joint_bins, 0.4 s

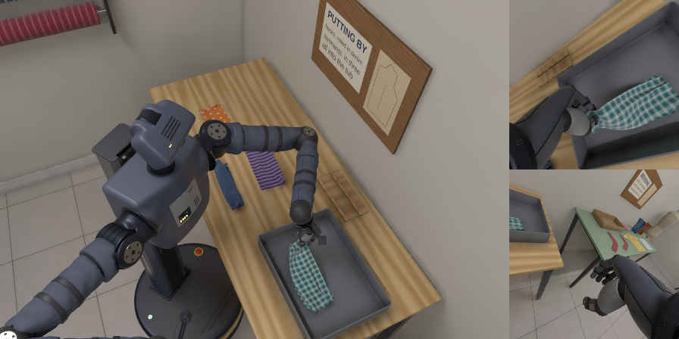R joints 13 103 -22 131 68 -37 45, 442 -336 221, 8 10 -99, 98 15 10, 40, tips 15 19 124, 21 74 125, 4 74 125, -13 75 122, -27 77 109. L joints 71 45 -80 116 66 -103 132, 455 176 130, -16 -34 -93, -41 -83 38, 0, tips 13 -46 121, 17 -58 126, 3 -55 125, -12 -50 122, -27 -52 109. Torso joints 695. Base. Camera 634 -479 1414, -31 53 -79, 86 51 1

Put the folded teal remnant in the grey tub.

128 128 128 128 128 128 128 106 128 128 128 128 128 128 128 128 128 128 128 128 128 128 128 120 135 132 130 133 133 144 0 128 128 128 128 128 128 128 128 128 128 128 128 128 128 128 128 128 128 128
